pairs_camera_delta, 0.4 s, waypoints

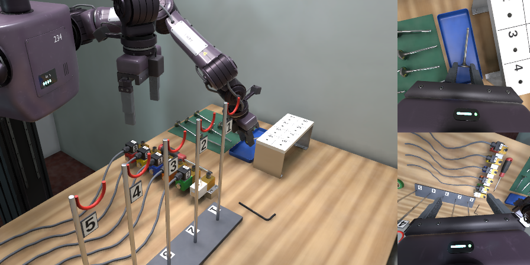R -119 -57 746, -2 86 51, 30 -48 82, 110. L 155 23 1118, 30 68 67, 57 44 -70, 29. Base. Camera 640, 2 -86 -51

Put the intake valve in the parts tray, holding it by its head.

R: position x=+0 y=+0 z=+0 | L: position x=+0 y=+20 z=+12 rotation rx=+0.0 ry=-0.1 rz=+0.1 grip=-29 | base forward=+0 left=+0 turn_left=+0.0
